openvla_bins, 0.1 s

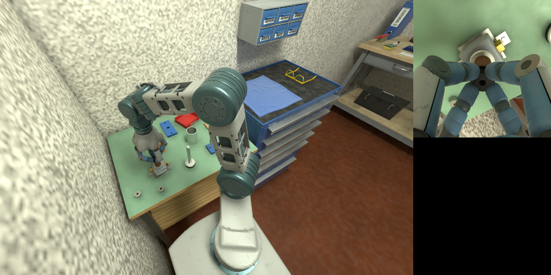R -217 78 699, 0 67 74, 67 55 -50, 18, tips 0 -18 157, 18 0 157, 0 20 157, -19 0 158. Base. Camera 1533, 0 -67 -74

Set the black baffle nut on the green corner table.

127 125 125 128 130 130 5 128 128 128 128 128 128 128 128 128 128 128 128 128 128 128
